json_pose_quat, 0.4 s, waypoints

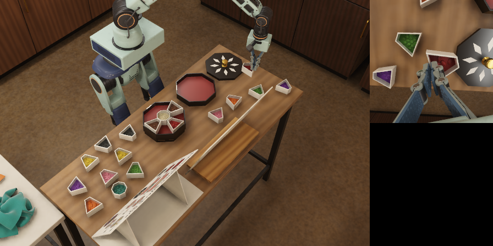R 507 341 121, 0 1 -100, -94 -33 0, 2. Base. Camera 1196 -950 1479, -41 47 -78, 75 66 1
{"arm": {"position": [0.507, 0.341, 0.121], "rotation": [0.003, -0.815, 0.579, 0.001], "gripper": 0.002}, "base": [0.000, 0.000, 0.000]}

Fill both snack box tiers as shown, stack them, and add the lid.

{"arm": {"position": [0.456, 0.230, 0.130], "rotation": [-0.003, -0.956, 0.292, 0.003], "gripper": 0.000}, "base": [-0.001, 0.000, 0.000]}
